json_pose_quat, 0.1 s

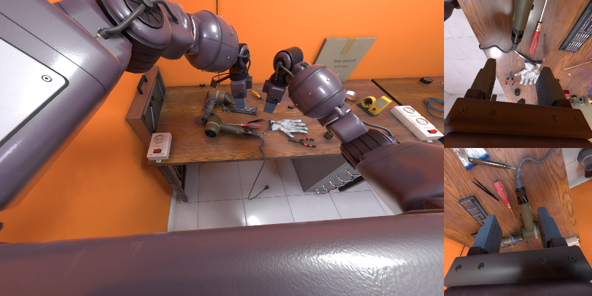R 642 -235 213, 1 7 -100, -93 36 1, 56. L 678 -122 215, -7 -20 -98, 96 -27 -1, 62. Camera 156 -5 616, 57 -4 -82, -6 -100 0
{"right": {"position": [0.642, -0.235, 0.213], "rotation": [0.025, -0.567, 0.823, 0.024], "gripper": 0.056}, "left": {"position": [0.678, -0.122, 0.215], "rotation": [0.059, 0.792, 0.601, -0.088], "gripper": 0.062}}

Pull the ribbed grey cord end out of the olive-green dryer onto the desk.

{"right": {"position": [0.642, -0.235, 0.187], "rotation": [0.021, -0.566, 0.823, 0.027]}, "left": {"position": [0.678, -0.122, 0.189]}}
